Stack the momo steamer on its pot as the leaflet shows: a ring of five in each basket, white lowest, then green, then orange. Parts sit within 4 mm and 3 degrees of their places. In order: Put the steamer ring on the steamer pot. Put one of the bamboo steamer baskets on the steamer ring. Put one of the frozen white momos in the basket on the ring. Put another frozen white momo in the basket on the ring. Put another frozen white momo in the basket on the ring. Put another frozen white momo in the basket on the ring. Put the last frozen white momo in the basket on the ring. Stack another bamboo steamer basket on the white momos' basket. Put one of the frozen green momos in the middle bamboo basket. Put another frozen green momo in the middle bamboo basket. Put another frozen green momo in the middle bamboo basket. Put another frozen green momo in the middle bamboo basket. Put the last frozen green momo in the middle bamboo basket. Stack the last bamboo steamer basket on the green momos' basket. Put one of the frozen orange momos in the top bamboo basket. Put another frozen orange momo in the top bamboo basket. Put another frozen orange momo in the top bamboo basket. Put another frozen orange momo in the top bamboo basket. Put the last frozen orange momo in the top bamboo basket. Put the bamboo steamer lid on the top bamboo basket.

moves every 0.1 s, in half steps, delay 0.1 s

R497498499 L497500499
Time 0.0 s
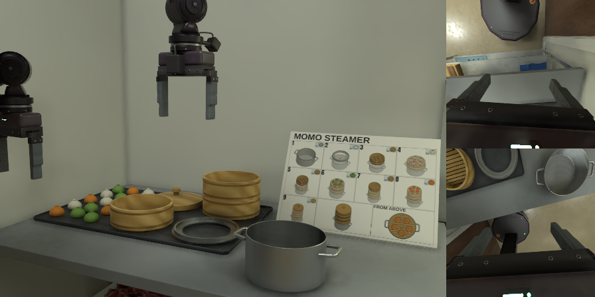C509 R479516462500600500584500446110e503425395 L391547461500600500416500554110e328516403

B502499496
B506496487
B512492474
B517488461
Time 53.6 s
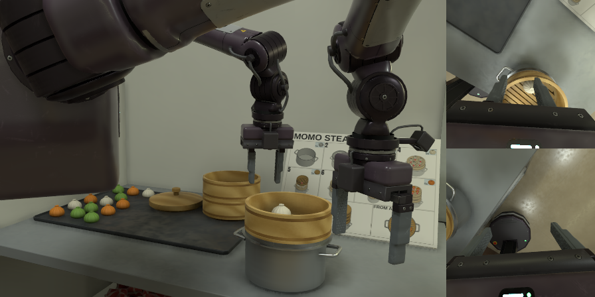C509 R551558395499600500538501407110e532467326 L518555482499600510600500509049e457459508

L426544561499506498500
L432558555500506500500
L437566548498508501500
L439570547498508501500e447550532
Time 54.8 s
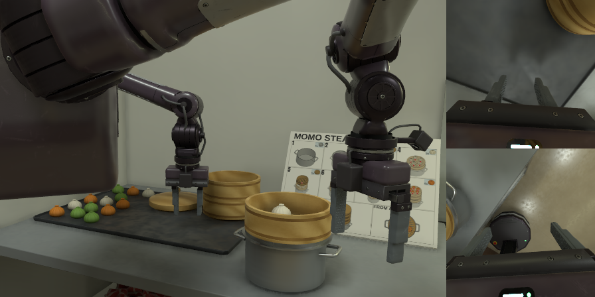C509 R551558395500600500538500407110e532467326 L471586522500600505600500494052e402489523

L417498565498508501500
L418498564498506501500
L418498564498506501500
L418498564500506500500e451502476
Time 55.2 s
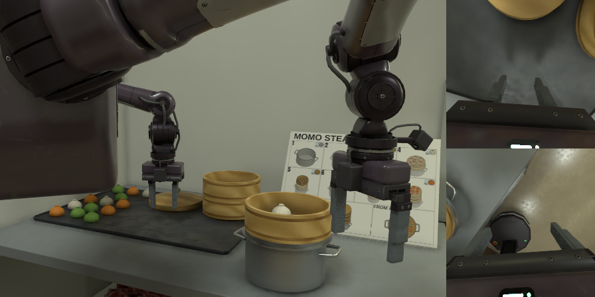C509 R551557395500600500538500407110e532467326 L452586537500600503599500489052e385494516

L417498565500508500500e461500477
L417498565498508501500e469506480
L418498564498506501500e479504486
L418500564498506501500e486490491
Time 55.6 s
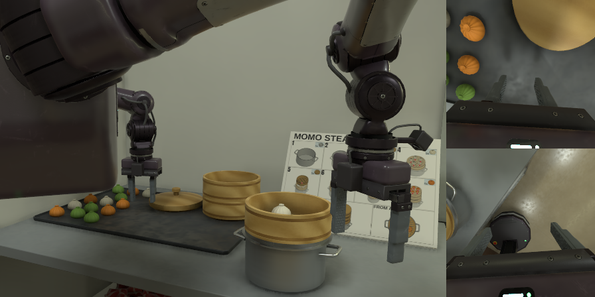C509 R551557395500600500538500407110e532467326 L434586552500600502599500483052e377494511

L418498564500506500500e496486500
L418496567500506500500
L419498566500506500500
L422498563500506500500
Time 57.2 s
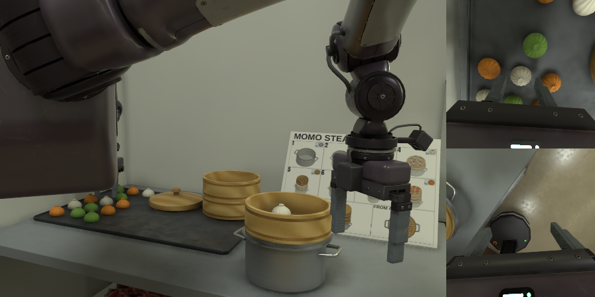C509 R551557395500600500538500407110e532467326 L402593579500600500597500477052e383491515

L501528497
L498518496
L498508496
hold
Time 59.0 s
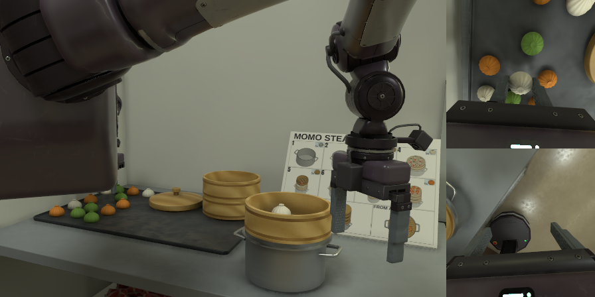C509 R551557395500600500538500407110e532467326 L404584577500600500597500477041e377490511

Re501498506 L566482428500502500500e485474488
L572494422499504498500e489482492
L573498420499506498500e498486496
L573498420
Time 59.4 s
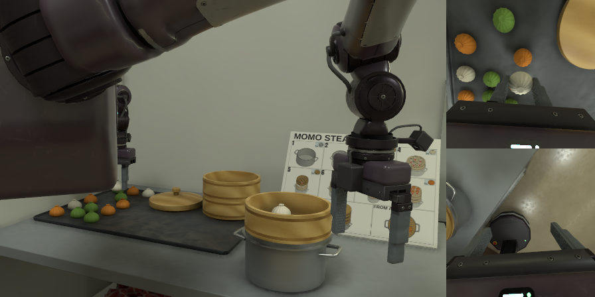C509 R551557395500600500538500407110e532467327 L419581561500600501597500475041e374485509

L572498418500504500500
L573498420500506500500
L572500420498506501500
L572498420497506499500
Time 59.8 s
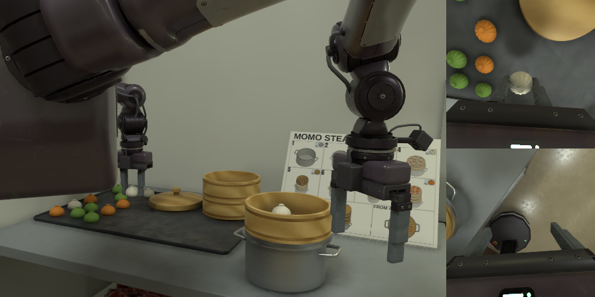C509 R551557395500600500538500407110e532467327 L436581544500600501596501471041e376486511

L573498420499506498500
L573498420500506500500
L573498420500504500500
L572498420500504500500
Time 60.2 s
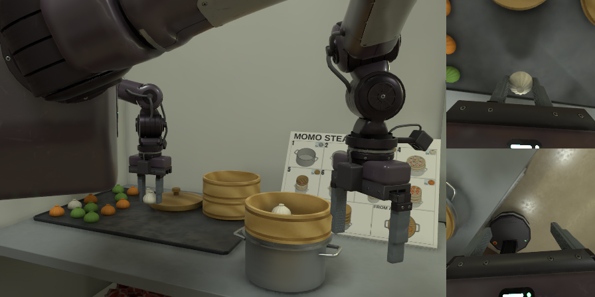C509 R551557395500600500538500407110e532467327 L454581524500600500594500467041e385488516

L572498420500506500500
L572498420499506498500
L573494420499506498500
L572486422500506500500e598512524
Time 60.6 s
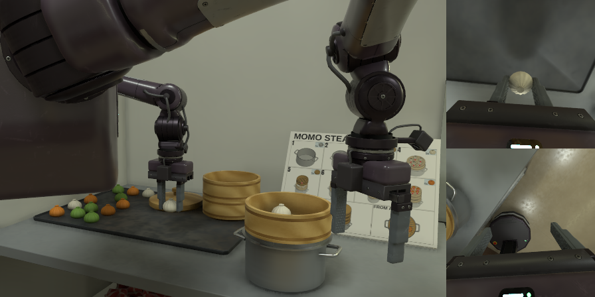C509 R551558395500600500538500407110e532467327 L468581509500600500593500463041e402492523

L571476423500504500500e603502517
L570464426500504500500e604492510
L565452430500506500500e601478504
L564440436500506500500e597456493
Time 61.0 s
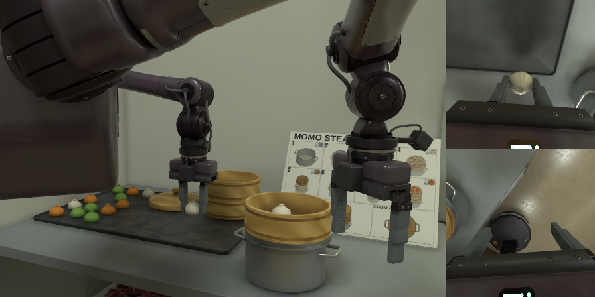C509 R551558395500600500538500407110e532467327 L484575492500600500591500460041e424490525

L559432440500506500500e590442487
L557430441500506500500e582430480
L558434439e584420466
L563442434498504501500e584418454
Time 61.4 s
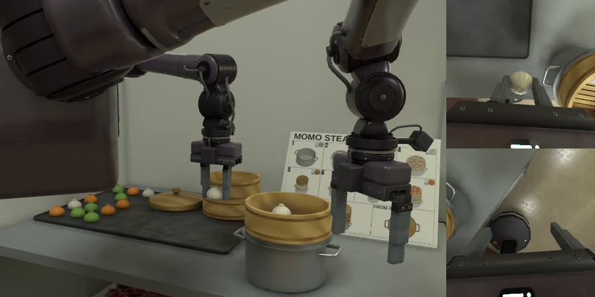C509 R551558395500600500538500407110e532467326 L498561479500600500590500456041e443474520

L564456429498506501500e583424444
L566466423499506498500e582428431
L567480421499506498500e580456432
L564492420e582484431
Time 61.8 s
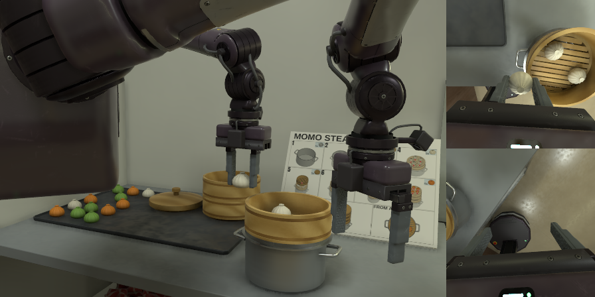C509 R551558395500600500538500407110e532467326 L513552463500600500588500452041e460460506

L558506425e575504437
L550520436499502498500
L532544461
L511560486
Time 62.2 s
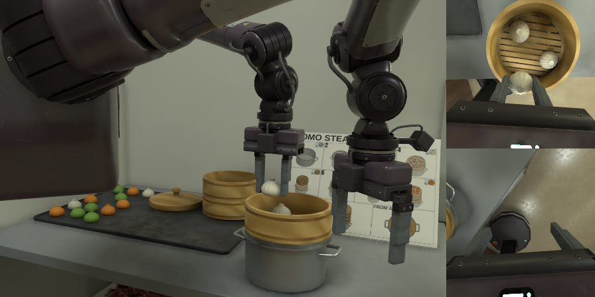C509 R551558394500600500538500407110e532467326 L526555447499600500587500450041e474462494

L499560498
L496548502
L496526502
hold
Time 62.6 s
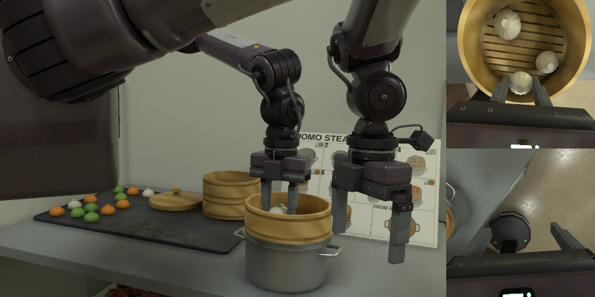C509 R551558395500600500538500407110e532467326 L526567447500600499587500451041e477468494

hold
hold
hold
L498508501
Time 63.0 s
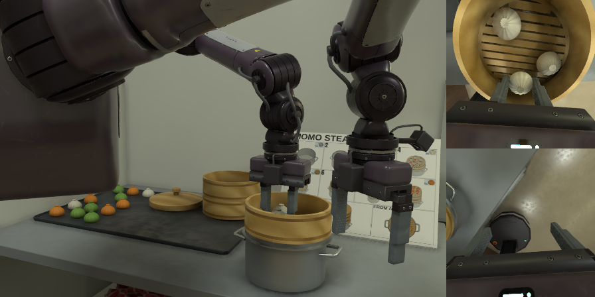C509 R551558395500600500538501407110e532467326 L526567447500600499587500451041e477468494

L500518500
L498518501
L498512501502500499500
L497508499
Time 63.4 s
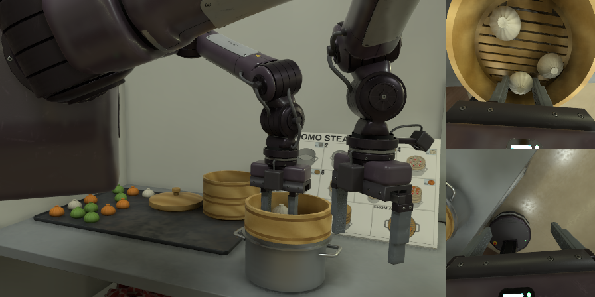C509 R551558395499600500538500407110e532467326 L527571447500600500587500451041e478470494

L497506499500500500510
L497502499500500500508
hold
hold
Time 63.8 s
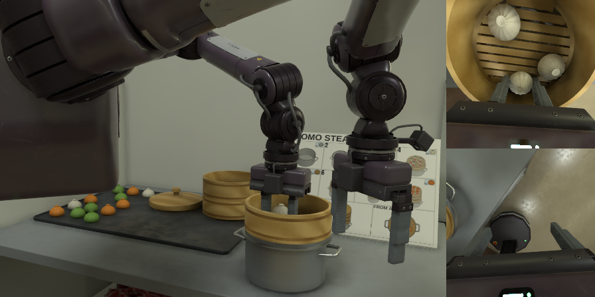C509 R551558395500600500538500407110e532467326 L527572447500600500587500451049e478471493

L498496501
L496474502
L496450502e489470501
L496432502e486460498
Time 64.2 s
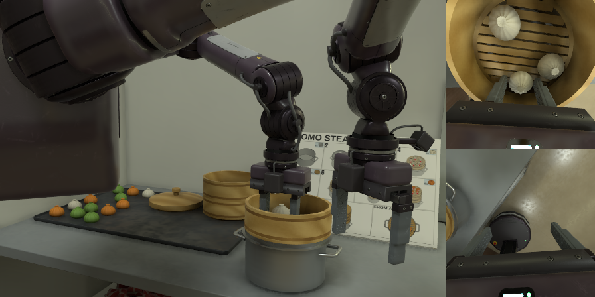C509 R551558395499600500538500407110e532467326 L527568447500600500587500451049e477467494

L494424505
L481440528
L465464554500500500503
L452484577
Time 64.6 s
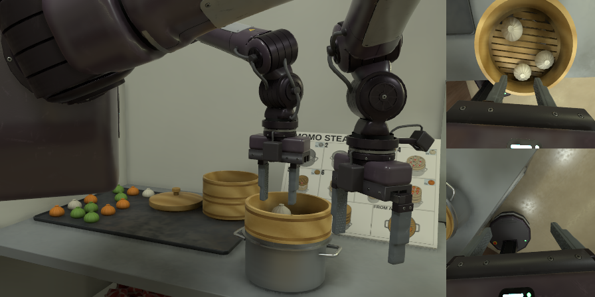C509 R551558394499600500538501407110e532467326 L524554451500600500587500451049e469461499

L446494591502498499500
L441502595e426502554
L440508594e424504548
L443514590504500498500
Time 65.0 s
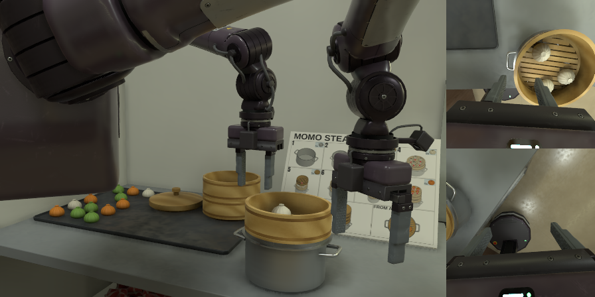C509 R551558395499600500538500407110e532467326 L513554471501600501587500451052e452461512

L445520589504498498500
L445528589504498500500
L446536586
L446542584504498498500e433534523
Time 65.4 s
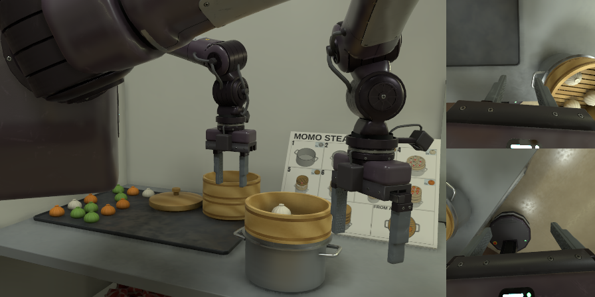C509 R551558395500600500538500407110e532467326 L501559491502600503588500452052e434468520

L448544583e435532518
L448544583504498498500
L448546583e436550511
L448542583504500498500e436558506
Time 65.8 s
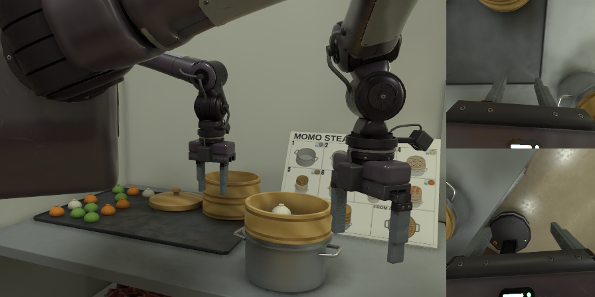C509 R551558395500600500538500407110e532467326 L489570510503600505588500453052e418477524

L447536586504498500500e436546502
L446528588504498500500e445536497
L445520589504498498500
L445512589504498498500
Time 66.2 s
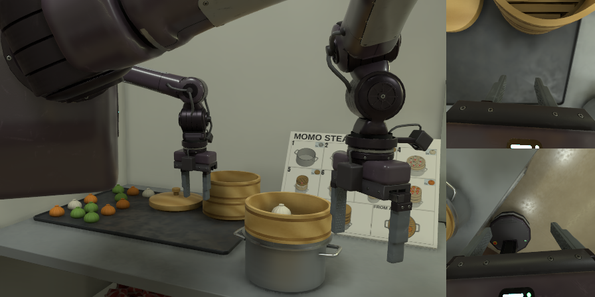C509 R551557395500600500538500407110e532467326 L478578530504600507589500454052e403487523

L445506589504500498500
L443502590504500498500
L444500592504498498500
L446498591504498500500
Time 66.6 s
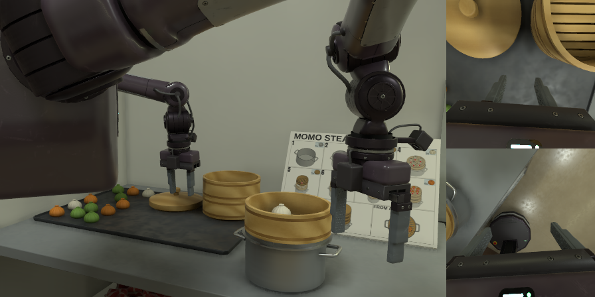C509 R551557395500600500538500407110e532467326 L464579554505599509589499455052e394491520

L445496589504498500500
L443498590
L443498590504498498500
L444496592
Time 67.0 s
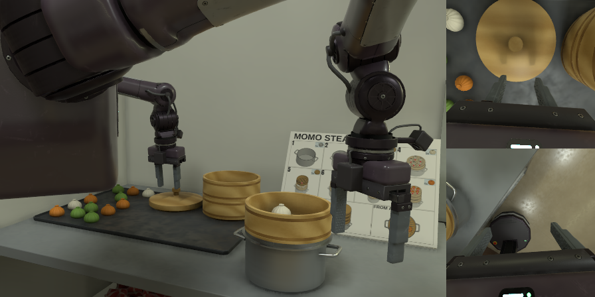C509 R551558395500600500538500407110e532467326 L453579572505599510590500456052e394491520

L446496591504500500500
L446496591506500499500
L446500588504498498500
L447508581
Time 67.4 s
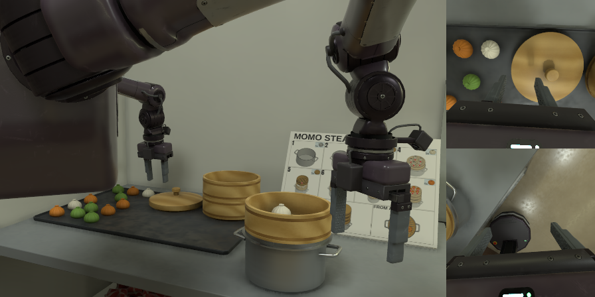C509 R551557395500600500538500407110e532467326 L441580593507599513590500456052e402489523

L453518574503498501500
L468526552504500500500
L484532526
L490524507
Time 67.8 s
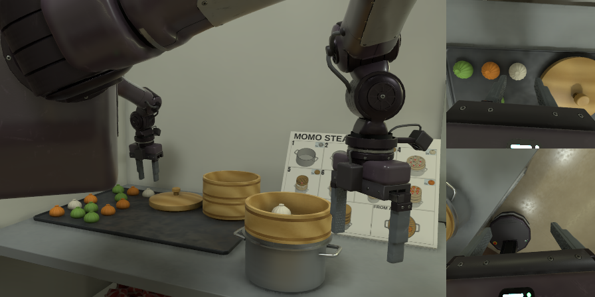C509 R551558395500600500538500407110e532467326 L432585607507599514590500457052e418494525

L496508497
hold
hold
hold
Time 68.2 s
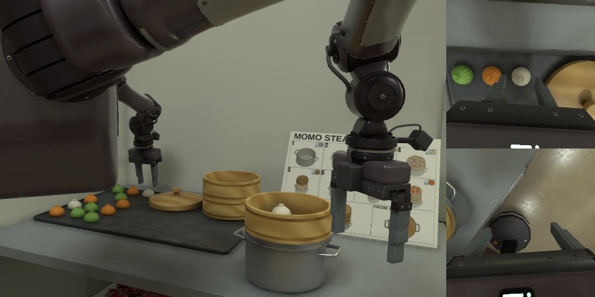C509 R551557395500600500538500407110e532467326 L432587608507599514590500457052e418495525

hold
hold
L500496491
hold
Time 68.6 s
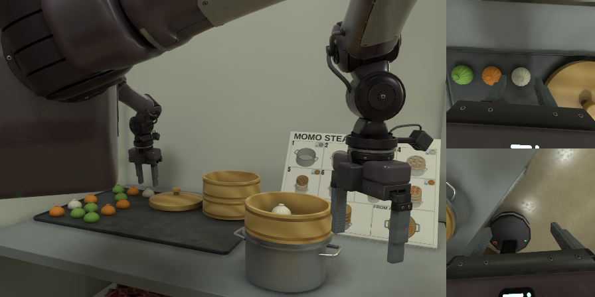C509 R551558395500600500538500407110e532467326 L432587608507599514590500457052e418495525

hold
L499496494
hold
hold
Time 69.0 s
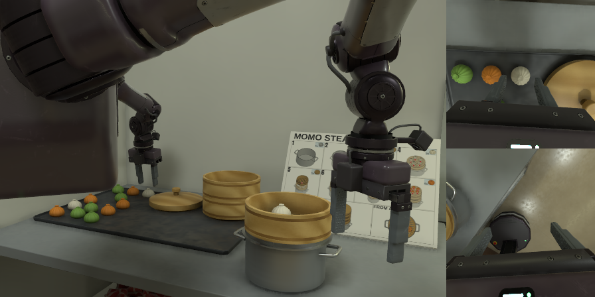C509 R551557395500600500538500407110e532467326 L432587607507599514590500457052e417495525

L500510496
L500528496
L500536496
L498536496
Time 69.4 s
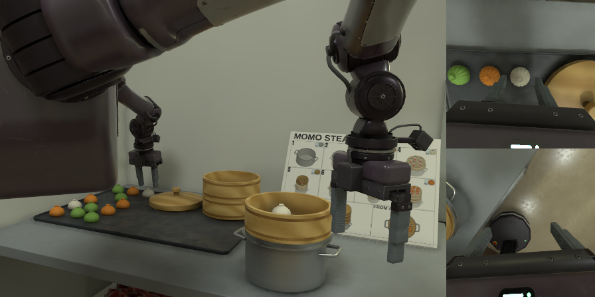C509 R551557395500600500538500407110e532467326 L432591607507599514590500457052e419498524

L498530496
L497520495
L499508494
L500500496
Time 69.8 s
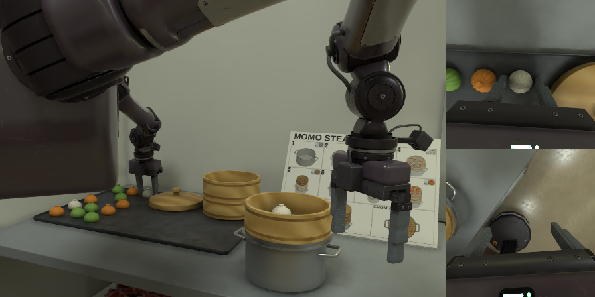C509 R551558395500600500538500407110e532467326 L432598607507599514590500457052e421502524

hold
L497496495500500500460
L497496495500500500460
L497496495500500500460
hold
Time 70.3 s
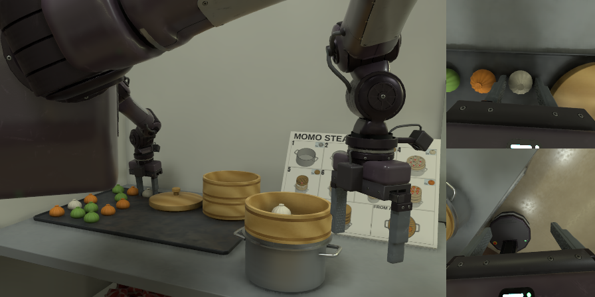C509 R551557395500600500538500407110e532467326 L432598607507599514590500457052e421502524

L500498496
L500498496500500500490
L500496496500500500490
L498478496500500500490
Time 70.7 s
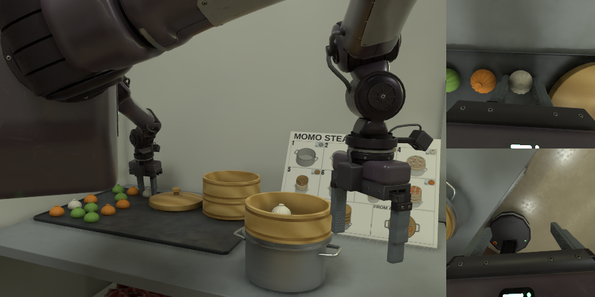C509 R551557395500600500538500407110e532467326 L432598607507599514590500457041e422503524

L498456496
L497432495
L500416491
L513424473
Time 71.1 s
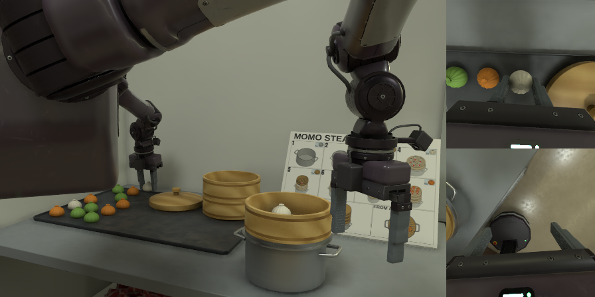C509 R551558395500600500538500407110e532467326 L432587608507599514590500457041e417494525

L530444453
L547466433500502500500
L559484418500506500500
L565492412500510500500
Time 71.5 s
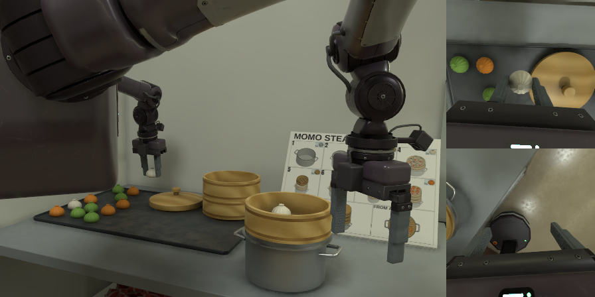C509 R551557395500600500538500407110e532467326 L440577597507599514590500456041e401489522

L569496411499512498500
L569498411499514498500
L565500412498514501500
L567498412498512501500
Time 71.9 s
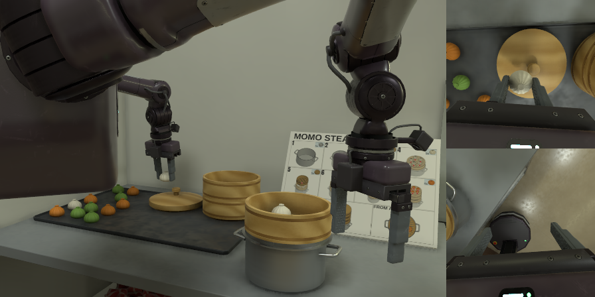C509 R551558395500600500538500407110e532467326 L455577578508599514585500447041e396490521

L567498412499512498500
L565498412499514498500
L564498411500514500500
L565496412500514500500
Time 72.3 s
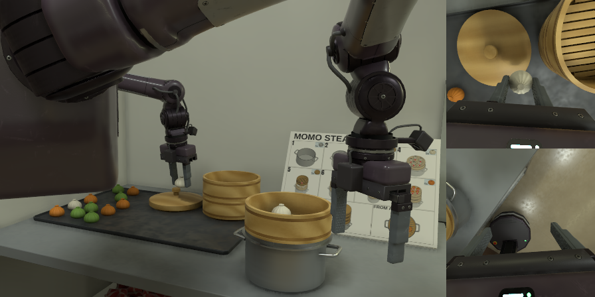C509 R551558395500600500538500407110e532467326 L470577558509599513579500439041e399489522

L565496412499514498500
L565492412500512500500
Re501500502 L565486412500512500500e560484512
L565478412498514501500e565478509
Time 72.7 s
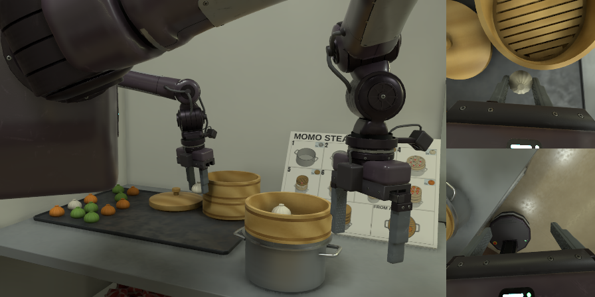C509 R551557395500600500538500407110e532467326 L487576537511599512572501430041e408488524

L564468415499514498500e564476506
L561464417500514500500
L560458420500514500500
L560454420500512500500
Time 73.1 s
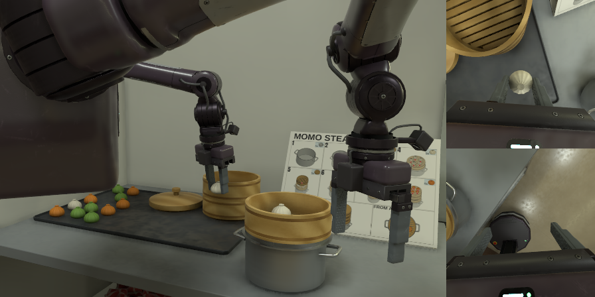C509 R551558395500600500538500407110e532467327 L501568519512599510564500423041e422483525

L558452421500512500500e578470489
L558452421498514501500e576446481
L560452420497514499500e579434470
L560456420500514500500e581446465
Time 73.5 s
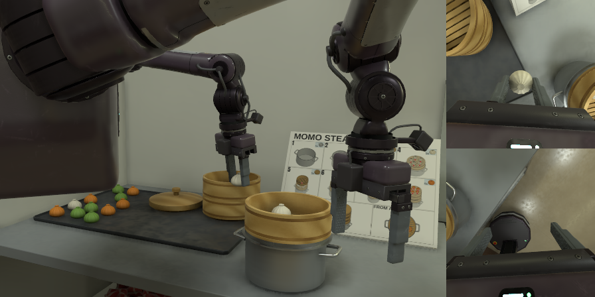C509 R551558395500600500538500407110e532467326 L513559503513599509557500418041e438472520

L561464417500514500500e583456460
L563472416500512500500e583458451
L564478415500512500500e583468446
L564486415499512498500e580486445
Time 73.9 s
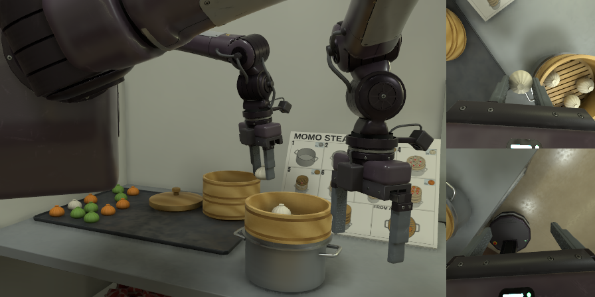C509 R551558395500600500538500407110e532467326 L529551483513599507547500412041e456463510

L563494413499510498500e578496442
L560504420499508498500
L552516431
L533538454502502499500
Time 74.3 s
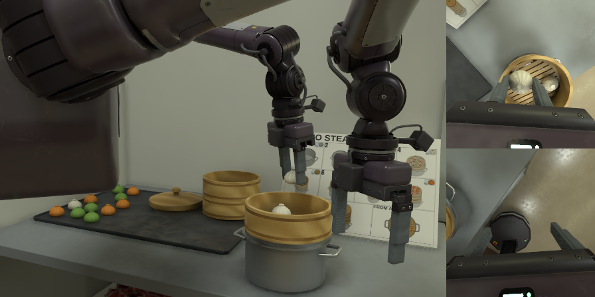C509 R551558395500600500538500407110e532467326 L541552467514599506542500409041e472463498

L514558479
L502562495
L496552502
L496530502
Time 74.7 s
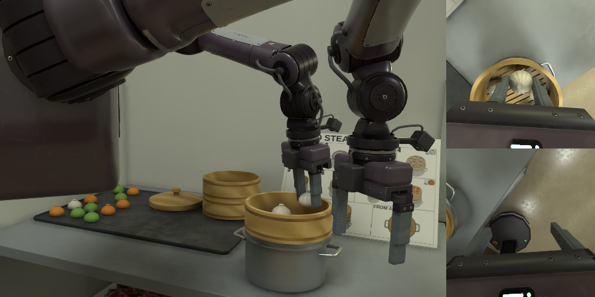C509 R551558395499600500538500407110e532467326 L545564462514599507542501409041e477470495

hold
L496500500
hold
hold
